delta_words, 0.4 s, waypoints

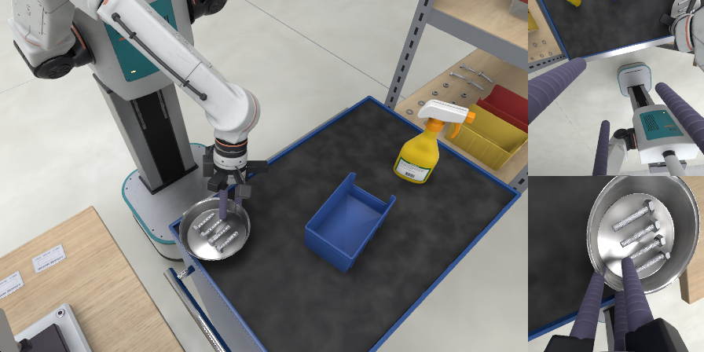R -90 682 425, -11 95 -29, -35 -31 -88, 29. L 81 291 669, 0 100 0, -77 0 -64, 116. Camera 706, -1 80 60, 100 1 0

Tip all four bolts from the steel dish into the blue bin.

R right 0 tipaway 0 close 29 L right 0 tipaway 0
